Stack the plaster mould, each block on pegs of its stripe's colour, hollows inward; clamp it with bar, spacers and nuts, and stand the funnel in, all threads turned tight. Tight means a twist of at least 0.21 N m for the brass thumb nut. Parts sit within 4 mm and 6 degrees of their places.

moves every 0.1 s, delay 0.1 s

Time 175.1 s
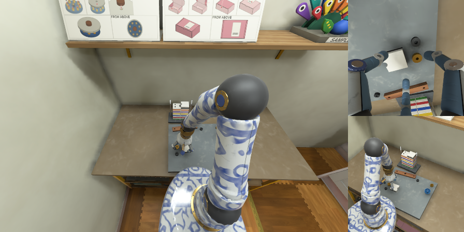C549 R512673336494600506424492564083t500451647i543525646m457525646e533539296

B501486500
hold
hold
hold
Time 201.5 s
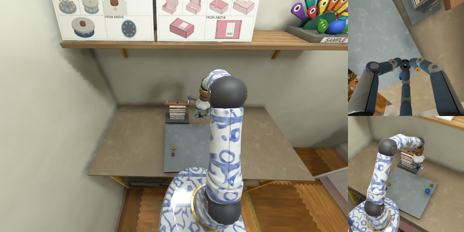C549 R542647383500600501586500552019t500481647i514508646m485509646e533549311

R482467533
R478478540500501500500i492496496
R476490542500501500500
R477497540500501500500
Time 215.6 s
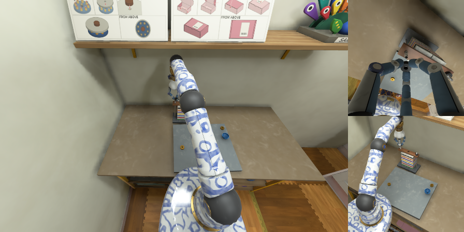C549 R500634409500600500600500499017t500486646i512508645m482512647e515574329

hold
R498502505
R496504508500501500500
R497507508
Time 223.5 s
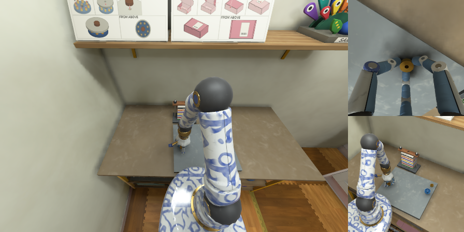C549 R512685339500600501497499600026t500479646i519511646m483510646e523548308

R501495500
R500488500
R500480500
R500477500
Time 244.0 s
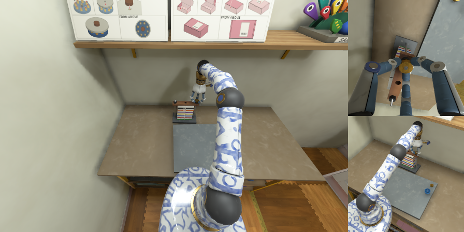C549 R539642411500600500466500406024t500480646i518509646m483510646e550572330

R500499500500552500500
R500499500500556500500t500509496i488495494m511492494e496498499
R500499500500556500500t500510496i486494494m512491494
R500499500500557500500t500511495i484493492m514491492
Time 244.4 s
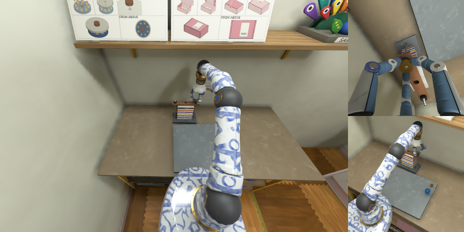C549 R539642411500600500409500458024t500481646i518509646m483510646e547571330

R499499500500556500500
R500499500500557500500
R500499500501556500500
R500499500501556500500
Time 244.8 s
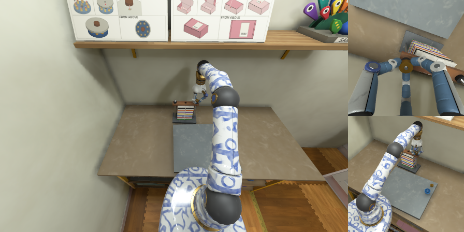C549 R539642411500600500408500538023t500481646i518509646m483510646e544570330

R500499500500557500500i484494493m513490493
R500499500500557501500
R500499500500556500500
R500499500500556500500
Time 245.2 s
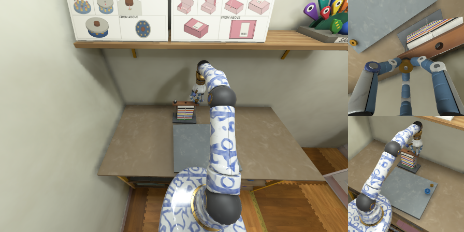C549 R539642411500600500457500590023t500481646i517509646m483510646e541570330

R500499500500557500500
R501499500501557500500
R501499500501556500500
R501499500500556500500
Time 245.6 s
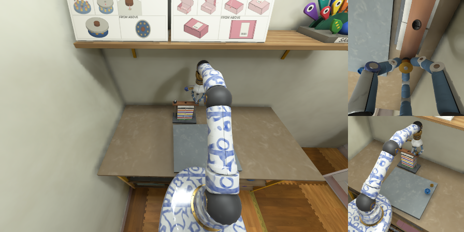C549 R539642411500600500537500593023t500481646i517509646m482509646e538570330

R501499500500557500500
R500499499500557500500
R500499499501556500500
R500499499501556500500
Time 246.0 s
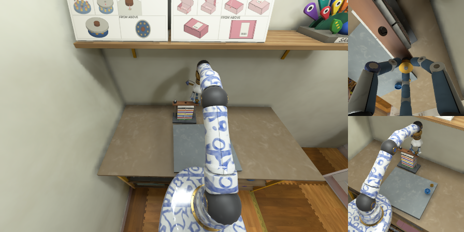C549 R539642411500600500594500535023t500481646i517510646m482510646e534570330

R500499499500557500500
R500499499500557500500
R500499499500557500500
R500499499501556500500
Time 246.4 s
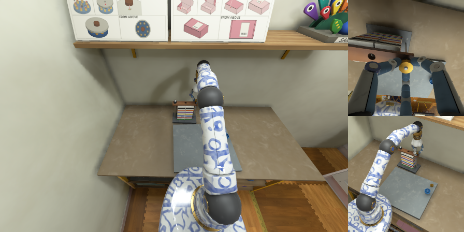C549 R539642411500600500589500455023t500481646i517510646m482510646e531571330

R500499499500556500500i486494493m513491493
R500499499500553500500t500505498i493497497m507496497
R500499499500547500500t500499500i500501500m500501500
R499499499500533500500i501501500m499500500
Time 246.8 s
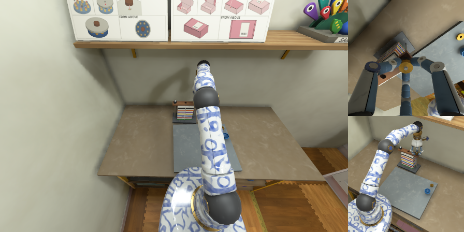C549 R539642411500600500530500405024t500480646i517510646m482510647e528572331

R499499500500515500500t500499500i501501500m498500500
R500499500t500498500i501501500m498501500
Rt500497500i502502500m497502500
Rt500496500i503503499m496502500
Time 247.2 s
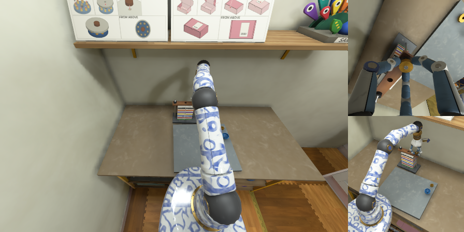C549 R539642411500600500509500400029t500478646i520511647m480511647e527572331

Rm497502500
R500500500500492500500t500498500i502501500
R500500500500476500500
R500500500500461500500
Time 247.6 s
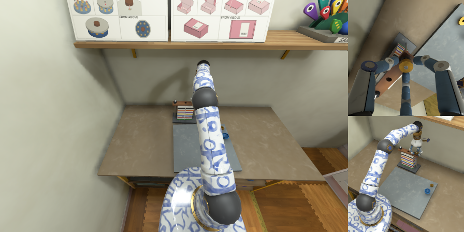C549 R539642411500600500519500402036t500474647i523513646m477513647e527572331

R500500500500451500500
R500500499500445500500
R500499499500443500500
R500499500500444500500
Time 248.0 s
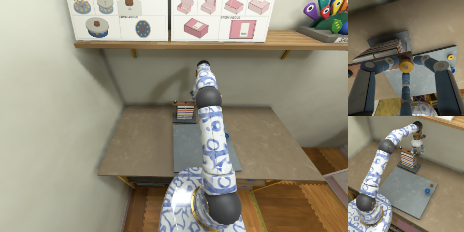C549 R539642411500600500580500440037t500474647i523513647m477513647e530571330

R501500500500444500500
R501500500500443500500
R500500500500444500500
R499500500500443500500
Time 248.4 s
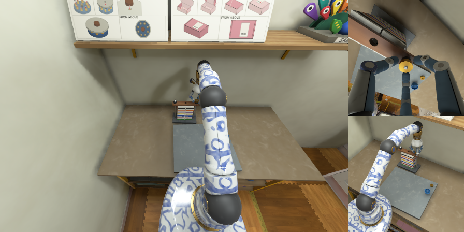C549 R539642411500600500598500518037t500474647i523513647m477513647e533570330

R500500500499444500500
R500499500499444499500
R501500500500443500500
R500500500500443500500
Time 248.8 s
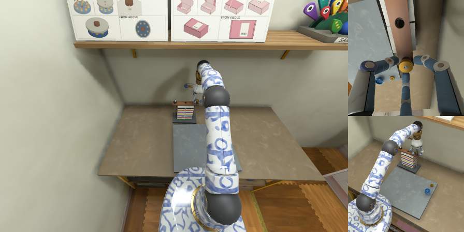C549 R539642411500600500554500584037t500474647i523513647m477513647e536570330

R500500500500444500500
R500500500500444500500
R500500499500443500500
R500499499499443500500
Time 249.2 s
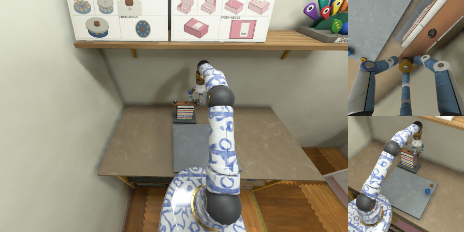C549 R539642411500600500474500597037t500474647i523513647m477513647e540570330

R500499500499443499500
R500500500500443500500
R500500500500443500500
R500500500500444500500
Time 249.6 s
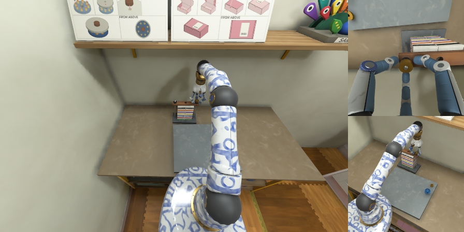C549 R539642411500600500411500545037t500474647i523513647m477513647e543570330

R500500500500444500500
R500499500500444500500
R501499500500444499500
R500500500500443499500
